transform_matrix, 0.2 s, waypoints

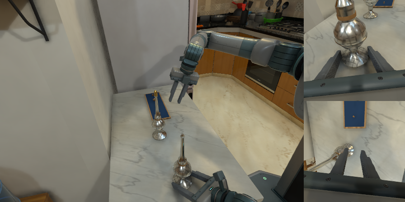R 497 -442 188, 30 -14 -94, -90 29 -33, 36. L 620 -128 17, 29 -84 -46, -95 -32 0, 78. Base. Camera 823 232 667, -24 -81 -54, -94 34 -9
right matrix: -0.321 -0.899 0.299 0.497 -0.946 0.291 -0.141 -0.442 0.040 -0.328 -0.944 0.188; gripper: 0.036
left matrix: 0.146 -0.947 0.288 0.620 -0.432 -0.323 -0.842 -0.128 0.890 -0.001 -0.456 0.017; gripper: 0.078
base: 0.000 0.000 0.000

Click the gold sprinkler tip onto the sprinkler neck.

right matrix: -0.166 -0.941 0.295 0.484 -0.973 0.108 -0.204 -0.509 0.160 -0.320 -0.934 0.165
left matrix: 0.146 -0.947 0.288 0.620 -0.432 -0.323 -0.842 -0.129 0.890 -0.002 -0.456 0.017; gripper: 0.068
